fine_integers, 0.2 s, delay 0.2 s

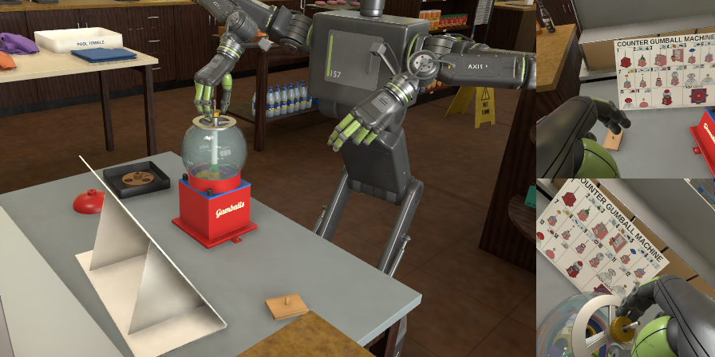R 432 -199 340, -2 1 -100, 99 -10 -2, 32, tips 15 23 124, 24 70 125, 6 70 125, -10 40 64, -22 40 56. L 380 145 341, -1 -51 -86, -100 0 1, 70, tips 15 -5 125, 24 -89 125, 6 -89 125, -10 -41 66, -21 -39 60. Base. Camera 1319 616 722, -73 -53 -43, -60 80 5
43186,-19893,33965,-23182,-20917,71,3163,1492,2327,12417,2388,7003,12505,568,6977,12499,-978,4025,6413,-2179,3998,5634,37983,14509,34136,19188,-19191,5129,6963,1505,-451,12462,2382,-8879,12526,598,-8950,12512,-978,-4065,6639,-2101,-3888,5953,0,0,0

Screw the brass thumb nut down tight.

43242,-19876,34094,-14909,-27508,-210,3105,1515,2347,12415,2376,6938,12492,668,6951,12493,-986,4030,6394,-2150,3997,5687,37970,14534,34120,19193,-19196,5135,6945,1532,-465,12459,2338,-8781,12538,596,-8967,12514,-981,-4068,6644,-2160,-3858,5964,-13,14,-1
